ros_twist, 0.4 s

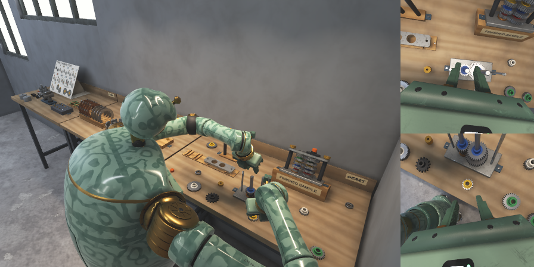R 431 -159 953, 24 44 -86, 88 -47 1, 41. L 533 3 1008, 48 14 -87, 29 -96 0, 31. Base. Camera -52 -618 1648, 42 76 -49, 87 -49 -2

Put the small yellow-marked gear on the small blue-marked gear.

right_twist: {linear: {x: 0.076, y: 0.123, z: -0.062}, angular: {x: 0.00, y: 0.00, z: 0.01}}
right_gripper: {position: 0.041}
left_twist: {linear: {x: -0.004, y: 0.227, z: 0.009}, angular: {x: 0.01, y: 0.01, z: 0.05}}
left_gripper: {position: 0.041}
cmd_vel: {linear: {x: 0.000, y: 0.000}, angular: {z: 0.000}}
